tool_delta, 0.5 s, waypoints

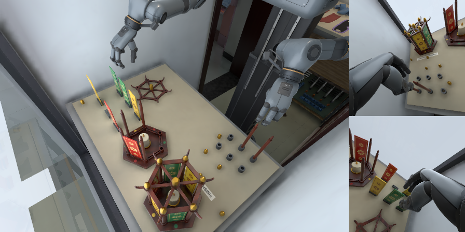R -178 482 644, 1 100 0, -80 1 -60, 34, tips 17 22 124, 26 72 125, 6 72 124, -13 41 67. L 321 495 389, -1 100 -2, 46 2 89, 26, tips 17 -26 123, 25 -68 125, 6 -68 125, -13 -40 66. Base. Camera 748, 3 79 61, 100 -4 0

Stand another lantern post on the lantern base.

R500500500500500500501t500500499i500500500m500500500r500500500 L499502568500500500490t501493499i500505499m500505499r500499499 B500500500
